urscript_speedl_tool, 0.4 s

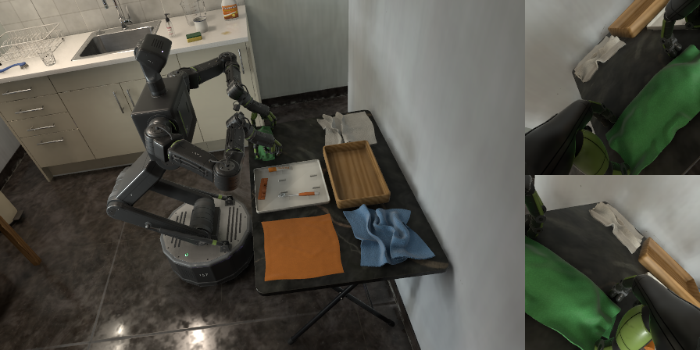R -125 1009 1265, 0 100 -1, 99 0 11, 70, tips 15 4 124, 24 89 125, 6 89 125, -10 41 66, -22 39 59. L -142 1008 1477, 0 100 1, -99 0 14, 67, tips 15 -6 124, 24 -88 125, 6 -88 125, -10 -40 66, -21 -39 59. Base. Camera 1029, -10 66 74, 99 15 0

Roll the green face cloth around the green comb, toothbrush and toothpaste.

speedl(in_tool([0.000, 0.001, 0.012, 0.00, 0.00, 0.00]), a=5) # right
rq_move(70) # right
set_thumb([0.000, 0.000, 0.000]) # right
set_index([0.000, 0.000, 0.000]) # right
set_middle([0.000, 0.000, 0.000]) # right
set_ring([0.000, 0.000, 0.000]) # right
set_little([0.000, 0.000, 0.000]) # right
speedl(in_tool([0.000, 0.000, 0.011, 0.00, 0.00, 0.00]), a=5) # left
rq_move(76) # left
set_thumb([0.000, 0.000, 0.000]) # left
set_index([0.000, 0.000, 0.000]) # left
set_middle([0.000, 0.000, 0.000]) # left
set_ring([0.000, 0.000, 0.000]) # left
set_little([0.000, 0.000, 0.000]) # left
set_base([0.000, 0.000, 0.000])
